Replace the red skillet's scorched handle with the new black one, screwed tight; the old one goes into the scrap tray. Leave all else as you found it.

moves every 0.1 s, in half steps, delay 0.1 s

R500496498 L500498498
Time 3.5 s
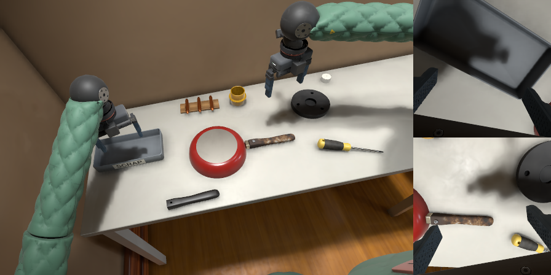C554 R547637392500600500590500545110e672595383 L415652358500600500589500545110e394646243

B496498500
B487491500
B474483500
B463475500
B454470500
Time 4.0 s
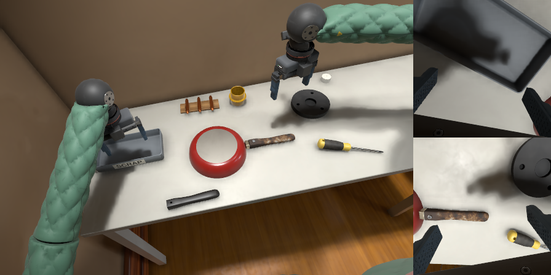C554 R555637387501600500589500545110e682595377 L424653352500600500589500545110e404645237

B449467500
B449467500
R494502502 B454470500
B463475500
B475484500
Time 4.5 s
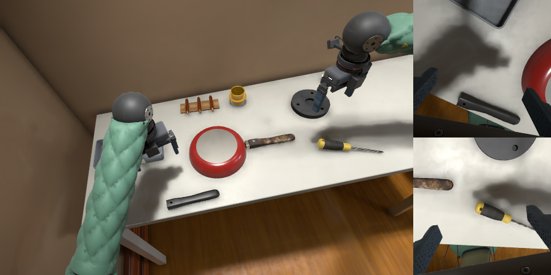C554 R582637372500600500589500545110e705595363 L450651337499600500589501545110e428646223

B487492500
L496500498
hold
hold
hold
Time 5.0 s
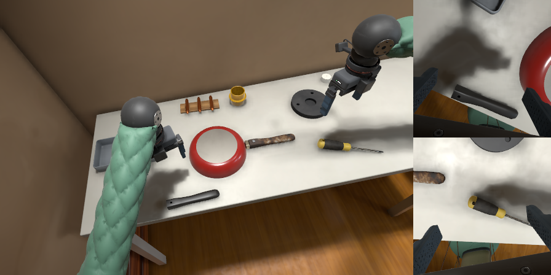C554 R583638371500600500589500545110e709595361 L452653336500600499589500545110e432646221

hold
hold
hold
hold
hold
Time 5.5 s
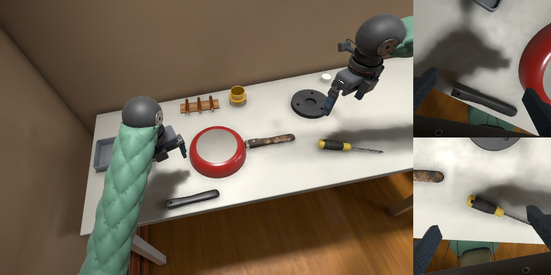C554 R584637370500600500589500545110e709595361 L453652336500600500589500545110e431646221

hold
R498490500498506498500 L514496499500506500500e493486509
R492484505492512497500 L532498502500514500500e483468511
R483474511484524495500 L559500506498524500500e475448520
R475464518477534492492 L583502510498536498495e472432532
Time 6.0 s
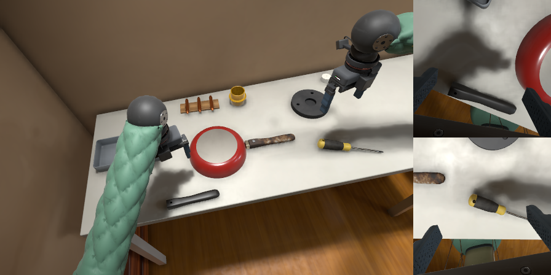C554 R582635371502600494593500536110e706595363 L459653337500600499593501536110e428639222

R468454525471542492500 L607502514498546498500e474416550
R462448527467548492486 L619504515496552498492e479408566
R458442529464552497500 L630504516496556498500e494416581
R458442529462554499492 L634502516496558498494e513440591
R456442529462552505500 L634502516496558498500e531470596
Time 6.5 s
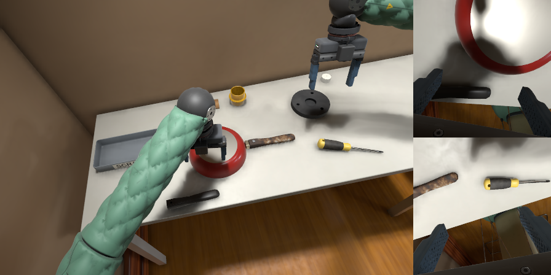C554 R572622379498593464600500494085e694594368 L489655341499600496600501491093e424619237

R454442530464552507491 L634502516496556500494e538466601
R450440532465552511500 L634504516496558500500e548474605
R450440532467552513491 L632504518496558500495e558486604
R456448529471546514500 L628506516496556500500e562488600
R460450525475542516491 L630504516496556502494e564466605
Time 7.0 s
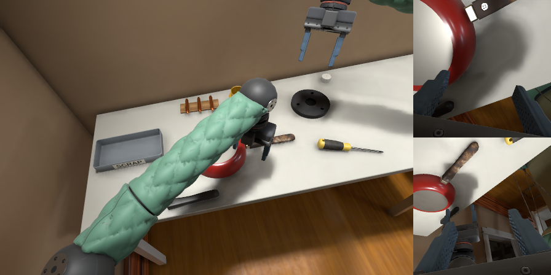C554 R560608388469577444587500451067e690595369 L523657346495600493582500443082e436612263

R471466518485530511500 L624502517498556502500e572470601
R481476509491518509500 L628502516498556502494e581488596
R488486503496508504500 L628504516498556502500e589498592
L628506516498556502494
L628504518498556504500
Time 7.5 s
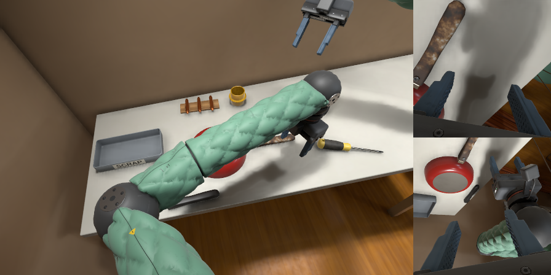C554 R555603391456570444578500438058e690596369 L556658351489599494544500410064e456607287

R498498496500500500500 L628504518498556504495
R500496496 L626504519500556504500
L626504519500556502494
L611502516500550502500e594486555
L595502513502542502494
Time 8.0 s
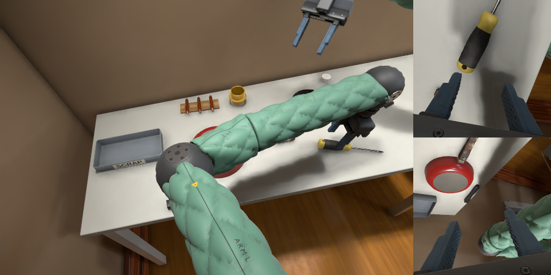C554 R556603391456570444578500438058e690596369 L588660357484599500497499400053e482605305

L567500509502530502500
L542500505502520500500
L518498501
L506498498500502500500
hold
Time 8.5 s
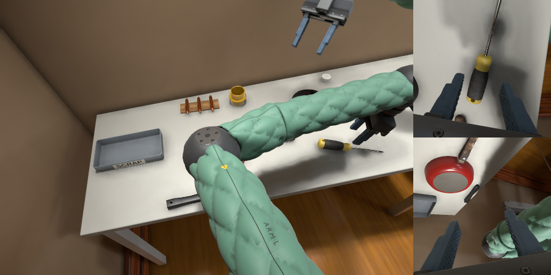C554 R555603391456570444578500438058e690596369 L598661359483598503481500402047e491603310

hold
hold
hold
R498496494 L500496496
R497494492 L498494494
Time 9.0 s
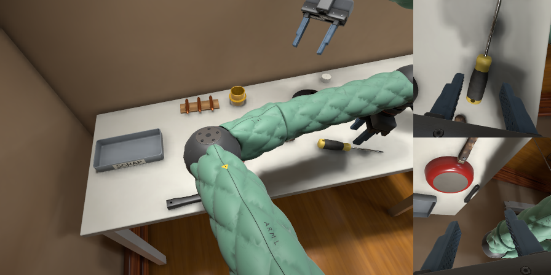C554 R556603391456570444578500438058e690596369 L599661359483598503481500402047e491603310

hold
hold
hold
L502502496
L502510496
L500522498
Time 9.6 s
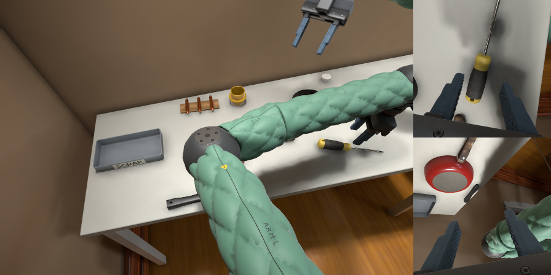C554 R555602391456570444578500438058e690596369 L599661358483598503481500402047e491603310

L498532498
L498544498
L500550498502502500500
L500550498
L500540498
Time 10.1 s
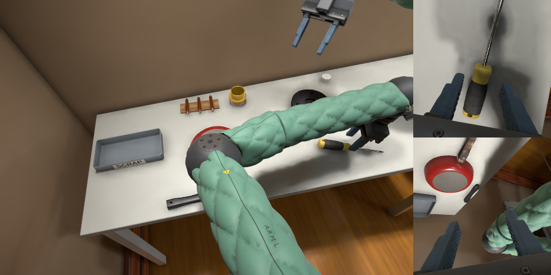C554 R555602391456570444578500438058e690596369 L599672358483598504480500402047e492609308

L500528498
L500516498
L500506498
hold
hold
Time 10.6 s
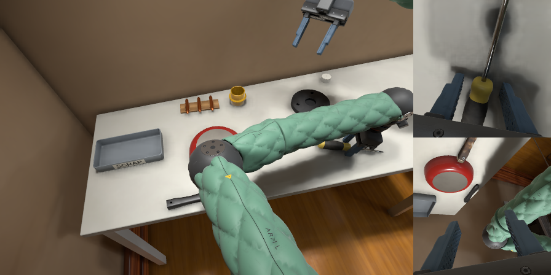C554 R555602391456570444578500438058e690596369 L599678359483598504480500402047e492612308

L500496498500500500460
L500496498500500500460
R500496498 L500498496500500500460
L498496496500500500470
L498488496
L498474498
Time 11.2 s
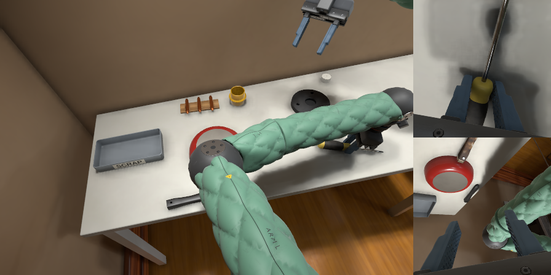C554 R556602391456570444578500438058e690596369 L599678359483598504480500402026e492612308

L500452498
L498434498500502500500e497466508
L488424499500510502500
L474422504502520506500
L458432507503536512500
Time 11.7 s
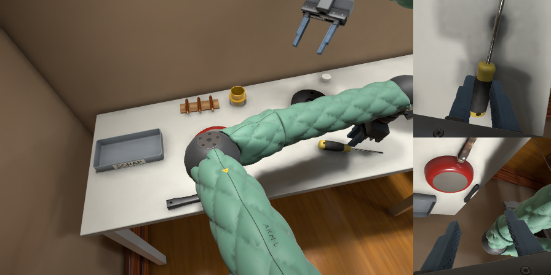C554 R556602391456570444578500438058e690596369 L597664359482598505475500403000e489602309

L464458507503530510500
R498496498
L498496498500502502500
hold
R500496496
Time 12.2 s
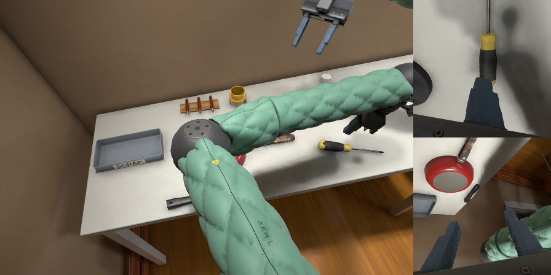C554 R555602391456570444578500438058e690596369 L592657361478597509460500408000e487596309

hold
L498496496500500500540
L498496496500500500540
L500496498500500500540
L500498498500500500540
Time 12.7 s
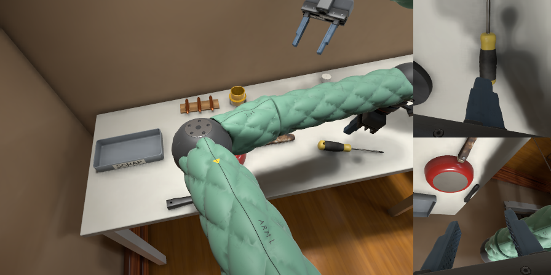C554 R555602391456570444578500438058e690596369 L592657360478597509460500408008e487596309

L500498498500500500528
hold
hold
L502502496502498498500
L506510494500492498500
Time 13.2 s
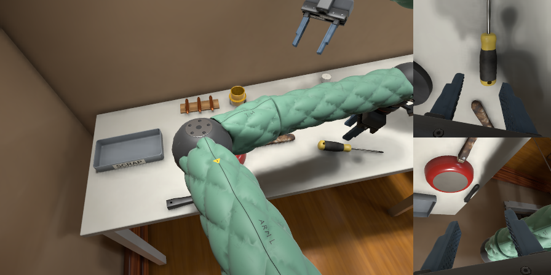C554 R555602391456570444578500438058e690596369 L592657361478597509461500408047e487596309

L513524489500484496500
L521540486498476494500
L525554486497474492500
L523560488499476492500
L517558489500482494500
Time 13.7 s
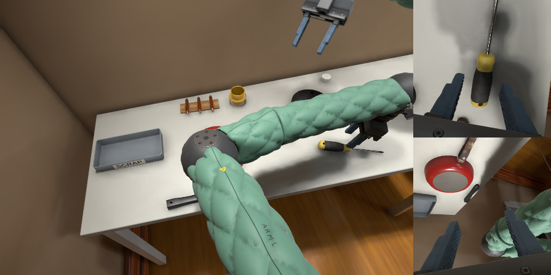C554 R555602391456570444578500438058e690596369 L597669358482598504479500402047e491607308

L509552491500490496500
L504536496500496498500
L500522498
L500510498
hold
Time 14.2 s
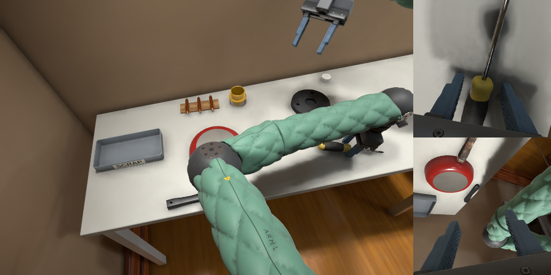C554 R555602391456570444578500438058e690596369 L598678358483599503484500401047e492613307

hold
L500496496500500500460
L500496496500500500460
L500496498502500500460
L500498498502500500473
hold
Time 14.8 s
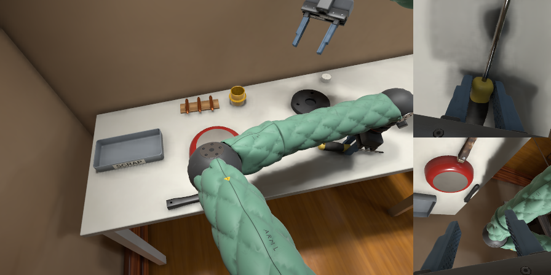C554 R555602391456570444578500438058e690596369 L598678358483599503484500401026e492613307

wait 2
L498490496
L498480496
L500462498
R500496496 L500442498
L492426499500508504500e499456512
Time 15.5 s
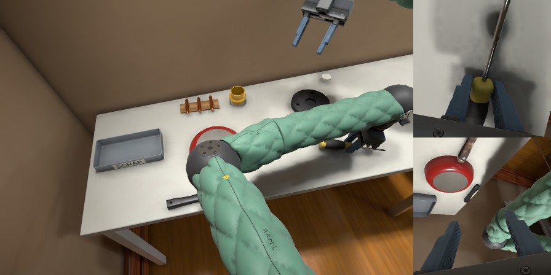C554 R555602391456570444578500438058e690596369 L598672358483599503484501401026e491610308

L480422502501518508500e493442513
L464428507503532512500
L449438512505546516500
L435448517509560517500
L429454519511566519500
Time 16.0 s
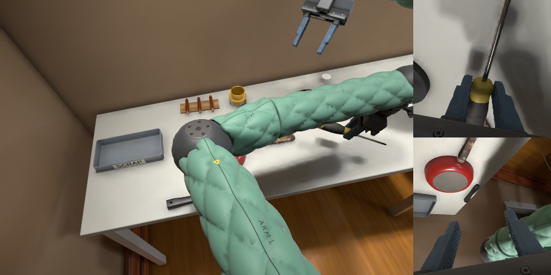C554 R555602391456570444578500438058e690596369 L588655361475596514452501412026e484592308

L429454521513568519500
L429454521515570519500
L431454521519568515500
L433454521521568512500e418444452
L435454521521568508500e413448440
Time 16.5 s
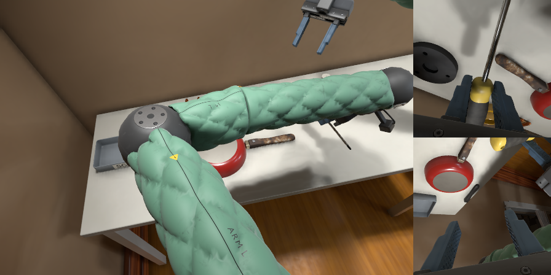C554 R555602391456570444578500438058e690596369 L571644367479588543410500456026e466574300

L436452523523572506500
L437454519522570504500
L437454519524570502500
L441454516524570498500
L443454514524570494500
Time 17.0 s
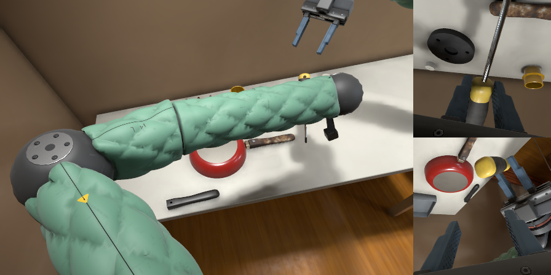C554 R555602391456570444578500438058e690596369 L555633372510576564401499517026e441566278

L445456512521568490500
L451460510517560491500
L462468507513544491500
L474476506510530493500e486464473
L488488501506516496500e497478492
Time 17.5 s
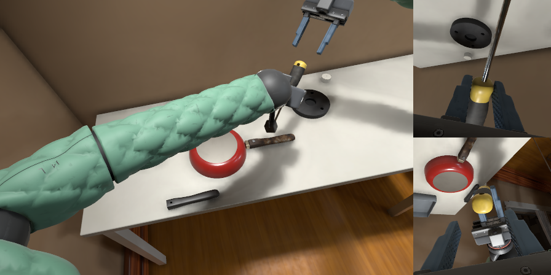C554 R555602391456570444578500438058e691596369 L544625375545565561419500559026e428559259

Le502488502
L500498496500502500500
hold
hold
R498498496
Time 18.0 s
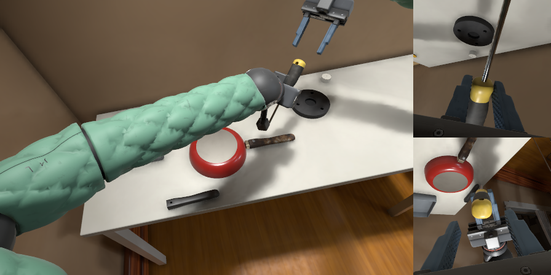C554 R555602391456570444578500438058e690596369 L543624375547564560422500562026e427556258

R495500492
R493506488
R489514483
R484522479
R478530472
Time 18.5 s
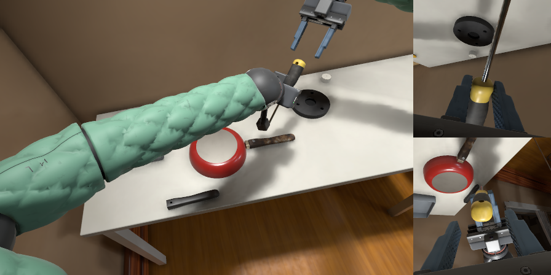C554 R553606389456570444578500438058e690598369 L543624375547564560421500562026e427556259

R475534466
R473538462
R475536466
R478532470
R480526475
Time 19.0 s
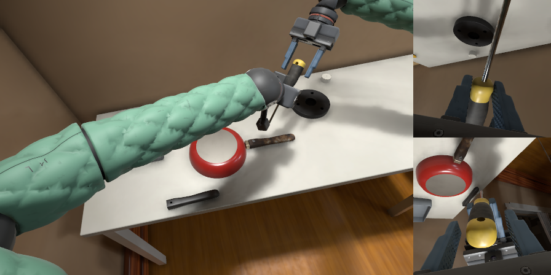C554 R547615381456570444578500438058e688603368 L543624375547564560421500562026e428556259

R485518481
R491510487
R495502490
hold
R500496496
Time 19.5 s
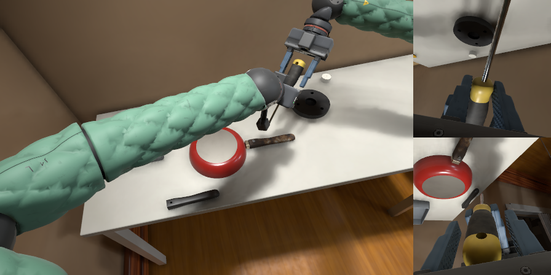C554 R545619378456570444578500438058e687605368 L543624375547564560421500562026e428556259

R500496498500500500460
R500496498500500500460
R500496496500500500460
R500498496500500500460
R498498496500500500465
hold
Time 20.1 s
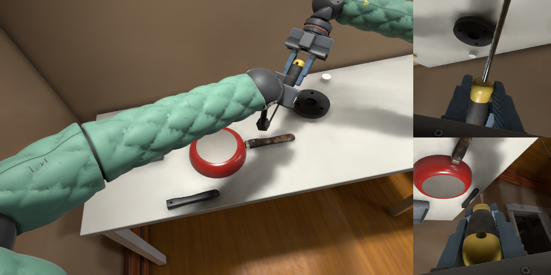C554 R545619378455569443578500438033e687605368 L543625375547564560421500562026e428556259

hold
hold
L502496496500500500523
hold
hold
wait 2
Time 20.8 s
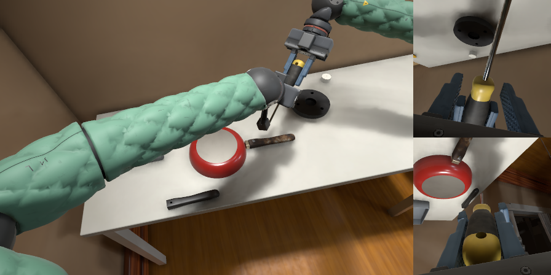C554 R545619378456570444578500438033e687605368 L543624375547564560421500562049e428556259

hold
L495494492
L493488486
L484478477
L474468468500498500500
R498496496502504500500 L461468463496492502504
R496496496504512498500 L455480465488482507500
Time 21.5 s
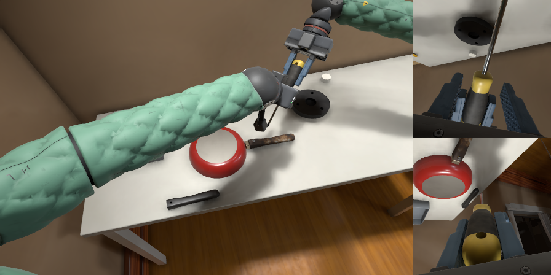C554 R545619378455570444578500438033e687605368 L539620371546565561421500561049e424552251

R490496497506526496500 L450498474481470511506
R486498499508540493500e514484499 L448520482473460514500
R482502499509554489500 L445534488467452517500
R480502500509566487500 L445540492465448515500
R478500498509572485500 L445542492463448511504
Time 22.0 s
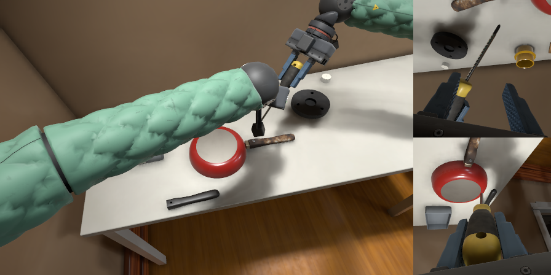C554 R541619378445576465554500416033e693599367 L526623366520581556406501533055e426546253

R478498496507574483500 L445542490460446507500
R478498496503574482500 L447540488460446503500
R480500496501574482500 L449542486462446501500e527502542
R481500493499574482500 L451542486462448497504e523510538
R483498491497574482500 L453538486461446493500
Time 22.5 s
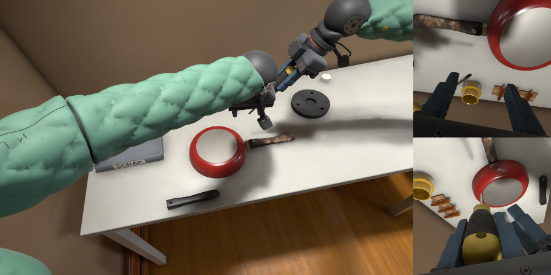C554 R536620378448585505491500400033e688591370 L512635364496596528401501485063e432544261

R485500491495574482500 L457538485463448489500
R487500489493574483500 L457538487465448485500
R487500489491574485500e417486518 L457536489467448482504e501546516
R485498487487574485500e415488516 L459536489468448480500e497548508
R487498485485574487500e415494512 L463536489470446476500e492558503
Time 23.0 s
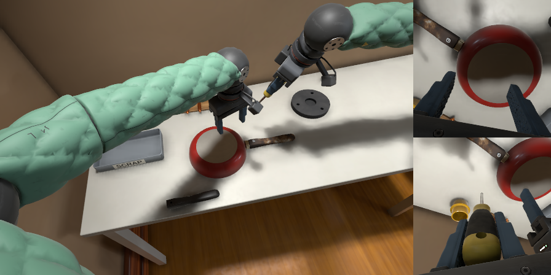C554 R533621376472592526432500427033e670586375 L501645361504600495419500442067e431552263

R487498483485574489500 L463536491474446472500e486568495
R487498481485574491500 L465536495478448472500e483566487
R484500479483576493500 L467540494480452471500e485566487
R485500481482574497500e440498503 L476544496486462477503e489566491
R485500481482574499500e452482504 L484544497491474483500e492560499
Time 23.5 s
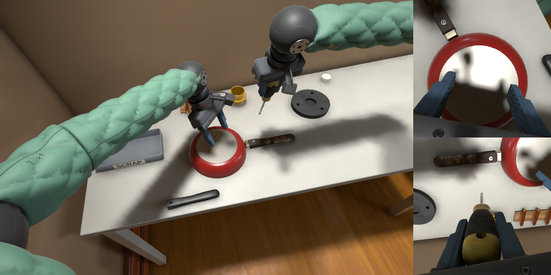C554 R529622372497597522401501484033e653586376 L492656360534592482453500412067e426566257

R485496481482574503500e458486501 L492538499495484490500
R485498481482574505500e466482501 L500528500498492496500
R485502483483570507500e474490500 L504514500
R487508485484564507500e482508499 L504504500
R489522485488552507500
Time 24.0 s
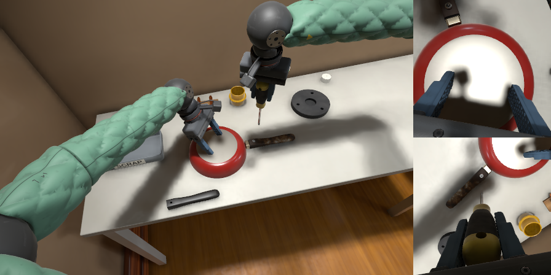C554 R524623368503600506412500547033e647582377 L490664360541589483462500407070e425571257

R489526491492536507500
R496530494496522504500
R500526498
R502516498
hold
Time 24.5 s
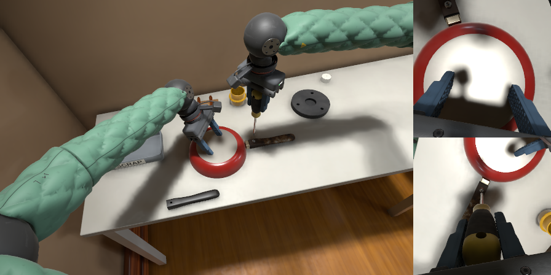C554 R522630367500600500425500566033e647587376 L490664360541589483462500408070e425571257

L502496498
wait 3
R504498500
R506498502 L504496502
hold
hold
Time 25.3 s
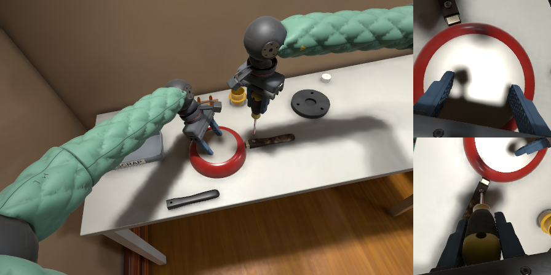C554 R522631367500600500425500566033e648587376 L490664360541589483462500408070e425571257

L504498498
hold
hold
R502502498 L502498500
R504508498 L502500500502500500500
R504514498 L502504498
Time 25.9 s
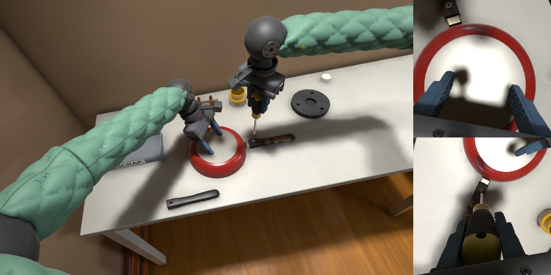C554 R522631367500600500425500566033e648588376 L490664360541589483462500408070e425572257

R504518498 L502508498
R502516498 L504510498
R502512500 L504510498
R502506500 L504508498
R504502498
